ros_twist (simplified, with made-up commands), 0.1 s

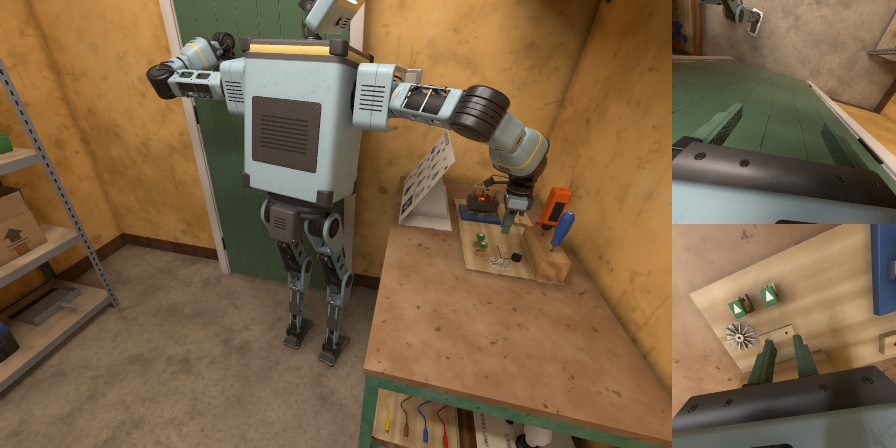R 53 -677 94, 1 1 -100, 100 8 1, 26. L 191 515 368, 1 0 -100, -26 96 0, 110. Base. Camera -931 -560 602, 77 37 -52, 45 -90 1

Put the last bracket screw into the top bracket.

right_twist: {linear: {x: -0.098, y: -0.052, z: -0.053}, angular: {x: -0.03, y: -0.02, z: 0.31}}
right_gripper: {position: 0.026}
left_twist: {linear: {x: 0.000, y: 0.000, z: 0.000}, angular: {x: 0.00, y: 0.00, z: 0.00}}
left_gripper: {position: 0.110}
cmd_vel: {linear: {x: 0.000, y: 0.000}, angular: {z: 0.00}}
